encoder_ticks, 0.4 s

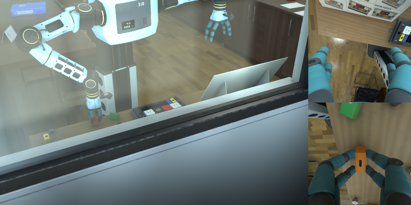R joints 68 86 -126 132 -128 55 -107, 194 -304 45, -14 3 -99, 96 -24 -14, 14, tips 19 -13 130, 19 17 131, -19 17 131, -19 -13 130. L joints 118 98 -103 132 -83 103 -54, 322 360 337, 0 0 -100, 0 -100 0, 112, tips 19 66 131, 19 -66 131, -19 -66 131, -19 66 131. Torso joints 787. Base. Camera 1537 -896 966, -71 49 -51, 59 81 -3
2824,3024,619,3554,589,2677,828,14,19,-13,130,19,17,131,-19,17,131,-19,-13,130,3385,3158,879,3554,1108,3220,1434,112,19,66,131,19,-66,131,-19,-66,131,-19,66,131,787,0,0,2048

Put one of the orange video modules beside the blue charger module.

2860,2937,691,3648,643,2804,959,0,19,18,111,19,-31,93,-19,-28,95,-19,29,95,3385,3156,878,3552,1108,3219,1434,112,19,66,131,19,-66,131,-19,-66,131,-19,66,131,787,0,0,2048
